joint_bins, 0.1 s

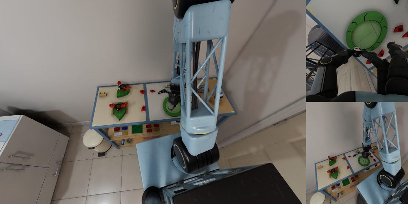R joints -5 24 -17 147 15 4 23, 435 -100 997, 9 -12 -99, 65 -75 15, 25, tips 0 -25 176, 30 95 176, 0 23 177, -30 94 177. Torso joints 634. Camera 7 187 1772, 53 -14 -83, -25 -97 0

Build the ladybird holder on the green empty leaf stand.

128 128 128 128 128 128 128 17 128 128 128 128 128 128 128 128 128 128 128 128 128
